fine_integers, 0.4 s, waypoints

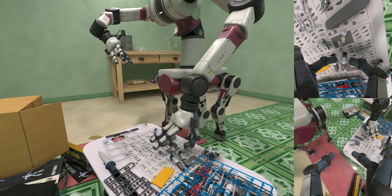R 559 115 618, -53 42 -74, 59 81 3, 44, tips 0 -32 145, 23 102 129, 0 30 147, -23 100 132. L 494 491 301, 19 -3 -98, -96 22 -19, 26, tips 0 23 129, 23 -103 129, 0 -21 131, -23 -103 129. Camera 788 868 608, -39 -89 -24, -91 41 -3
55897,11476,61836,-7396,-23095,-3329,4446,0,-3174,14505,2303,10212,12948,0,3042,14663,-2303,9979,13168,49441,49149,30145,-18765,23498,-2135,2617,0,2263,12892,2303,-10270,12912,0,-2124,13096,-2303,-10255,12887

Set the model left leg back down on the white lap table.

55938,11464,61772,-7397,-23104,-3331,4503,0,-3249,14450,2303,10152,12952,0,3094,14655,-2303,10342,12810,47710,47605,38033,-17844,22571,-1911,4539,0,3254,12983,2303,-10190,12912,0,-2983,13085,-2303,-10265,12876
